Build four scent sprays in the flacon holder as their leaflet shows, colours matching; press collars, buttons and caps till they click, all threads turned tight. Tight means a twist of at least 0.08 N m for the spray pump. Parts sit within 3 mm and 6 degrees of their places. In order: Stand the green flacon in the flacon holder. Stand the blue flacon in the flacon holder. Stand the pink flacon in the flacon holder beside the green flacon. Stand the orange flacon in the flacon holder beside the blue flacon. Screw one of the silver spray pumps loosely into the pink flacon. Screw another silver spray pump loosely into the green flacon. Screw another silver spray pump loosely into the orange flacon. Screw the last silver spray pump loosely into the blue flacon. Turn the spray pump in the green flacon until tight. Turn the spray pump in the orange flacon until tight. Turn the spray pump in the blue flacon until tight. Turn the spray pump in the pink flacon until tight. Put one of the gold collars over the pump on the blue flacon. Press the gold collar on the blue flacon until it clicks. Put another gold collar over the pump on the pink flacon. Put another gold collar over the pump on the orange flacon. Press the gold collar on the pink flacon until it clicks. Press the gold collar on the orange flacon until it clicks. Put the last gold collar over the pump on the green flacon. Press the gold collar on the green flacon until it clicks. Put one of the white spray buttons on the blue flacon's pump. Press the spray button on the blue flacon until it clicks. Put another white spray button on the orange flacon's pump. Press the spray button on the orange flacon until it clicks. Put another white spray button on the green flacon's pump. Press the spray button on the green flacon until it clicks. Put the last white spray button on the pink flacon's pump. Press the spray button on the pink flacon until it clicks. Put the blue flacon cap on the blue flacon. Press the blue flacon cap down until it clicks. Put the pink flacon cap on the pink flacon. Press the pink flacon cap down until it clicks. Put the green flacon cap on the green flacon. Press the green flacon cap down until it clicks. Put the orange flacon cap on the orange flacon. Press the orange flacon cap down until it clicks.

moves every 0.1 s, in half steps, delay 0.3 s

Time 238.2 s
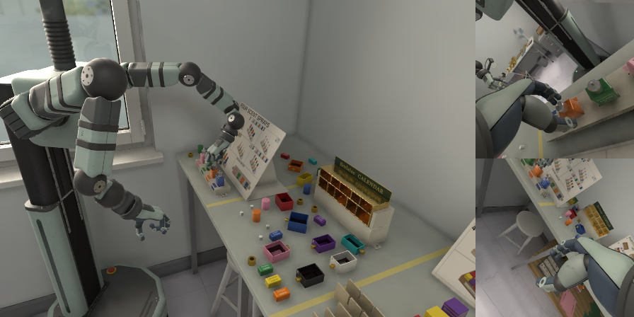C527 R443652427500600500582500557048t513509605i520569605m506570605r492533555e429542419 L480656541499600500578501562042t518495605i520440605m505440605r491466554e454566554

L514486495529468506500e499488488
L520498494539454509500t499498500e498494482
L523500492545446508500
L523498492545444506500
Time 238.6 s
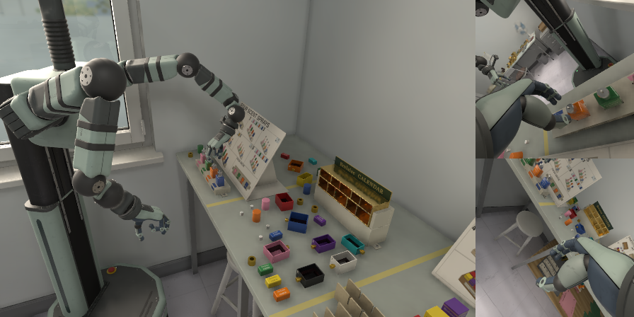C527 R442653427500600500582500557048t513509605i520569605m506570605r492533555e429542419 L481650540497599510571495571030t513483605i520440605m505440605r491466555e453559553

L521496488544442502500
L519494488542440502500
L519492486540438501500
L521490486538438499500
